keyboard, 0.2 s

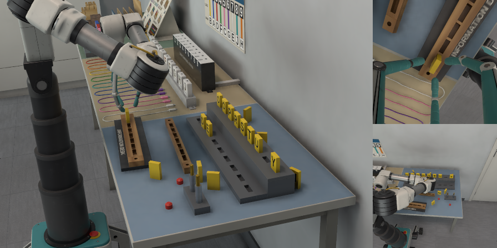R -258 720 1753, 5 100 5, -98 6 -17, 45, tips 0 -30 199, 25 14 199, -25 15 199. Base. Camera 813, -3 42 91, 100 6 0

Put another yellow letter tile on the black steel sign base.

> d38 r11 s15
